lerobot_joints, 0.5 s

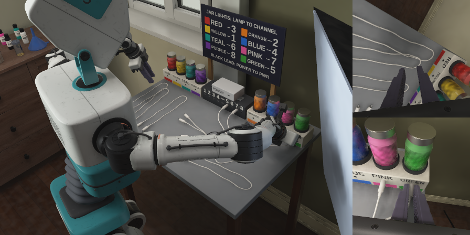R joints 90 34 -123 73 56 -23 -121, 718 -229 825, 69 15 -71, 21 -98 0, 11. L joints 14 72 -10 115 64 -82 -15, 463 426 892, 39 4 -92, 61 74 29, 26. Torso joints 342. Base. Camera -150 -904 1801, 37 69 -62, 84 -54 -9
{"right_j1.pos": 90.4, "right_j2.pos": 34.2, "right_j3.pos": -122.6, "right_j4.pos": 72.5, "right_j5.pos": 56.4, "right_j6.pos": -23.0, "right_j7.pos": -120.7, "right_grip.pos": 8, "left_j1.pos": 13.9, "left_j2.pos": 72.4, "left_j3.pos": -10.2, "left_j4.pos": 115.1, "left_j5.pos": 63.8, "left_j6.pos": -81.7, "left_j7.pos": -14.9, "left_grip.pos": 21, "t1.pos": 342.3, "forward.pos": 0.0, "left.pos": 0.0, "turn_left.pos": 0.0}

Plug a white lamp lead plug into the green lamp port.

{"right_j1.pos": 89.9, "right_j2.pos": 34.6, "right_j3.pos": -121.9, "right_j4.pos": 72.8, "right_j5.pos": 54.4, "right_j6.pos": -23.1, "right_j7.pos": -119.4, "right_grip.pos": 0, "left_j1.pos": 13.8, "left_j2.pos": 72.4, "left_j3.pos": -10.1, "left_j4.pos": 115.1, "left_j5.pos": 63.8, "left_j6.pos": -81.6, "left_j7.pos": -14.9, "left_grip.pos": 21, "t1.pos": 342.4, "forward.pos": 0.1, "left.pos": 0.0, "turn_left.pos": 0.0}
